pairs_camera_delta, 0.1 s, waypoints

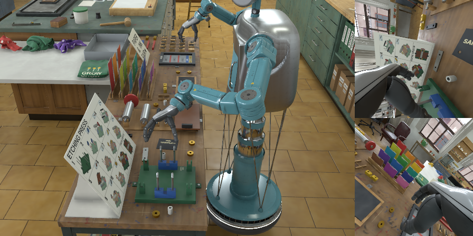R 66 -464 2131, 0 85 53, -100 -2 3, 60, tips 15 10 124, 21 84 125, 4 85 125. L -64 84 1438, -2 99 -12, 100 2 -3, 96, tips 16 12 123, 24 -106 124, 7 -106 126. Base. Camera 949, 0 -85 -53

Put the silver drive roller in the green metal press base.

R: position x=+0 y=+1 z=+0 thumb thumb_x=+0 thumb_y=+0 thumb_z=+0 index index_x=+0 index_y=+0 index_z=+0 middle middle_x=+0 middle_y=+0 middle_z=+0 | L: position x=-10 y=-9 z=+16 grip=-17 thumb thumb_x=-1 thumb_y=-17 thumb_z=+2 index index_x=+0 index_y=+11 index_z=+1 middle middle_x=+0 middle_y=+11 middle_z=+0 | base forward=+0 left=+0 turn_left=+0.0
